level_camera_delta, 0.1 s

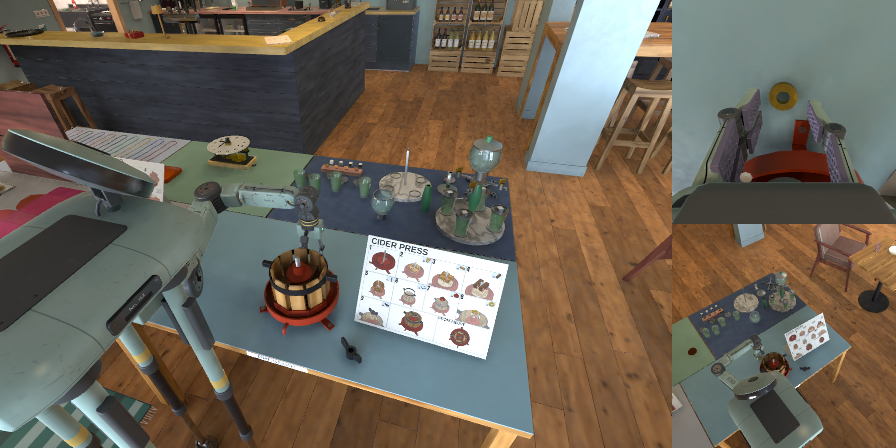R -121 897 969, 0 100 0, 97 0 -23, 50. Base. Camera 952, -2 62 79, 100 4 0

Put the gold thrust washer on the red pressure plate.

R499521499 B500500500
